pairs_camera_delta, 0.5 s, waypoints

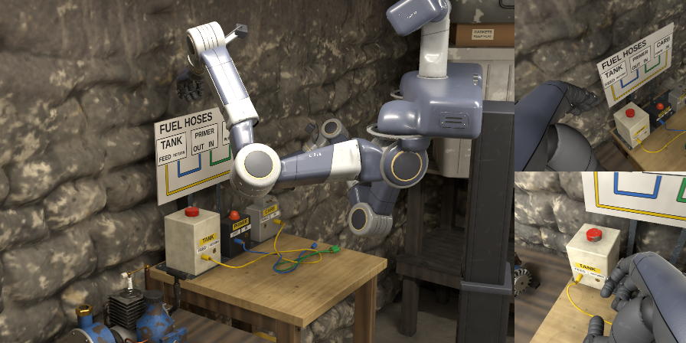R 58 54 2137, -31 91 -29, -85 -14 50, 13, tips 18 27 106, 18 67 108, 6 44 74, -10 40 66, -21 39 59. L -110 -168 1747, 25 75 61, 58 39 -72, 96, tips 15 12 123, 21 -106 124, 4 -106 125, -13 -107 122, -28 -104 102. Base. Camera 907, 0 -96 -28

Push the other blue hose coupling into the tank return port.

R: position x=-1 y=+0 z=-1 rotation rx=+0.2 ry=+0.0 rz=+0.0 grip=+1 index index_x=+0 index_y=+0 index_z=+0 middle middle_x=+0 middle_y=+0 middle_z=-1 ring ring_x=+0 ring_y=+0 ring_z=+0 little little_x=+0 little_y=+0 little_z=+0 | L: position x=-1 y=+1 z=-2 rotation rx=+0.2 ry=+0.0 rz=-0.1 | base forward=-7 left=-43 turn_left=-6.3
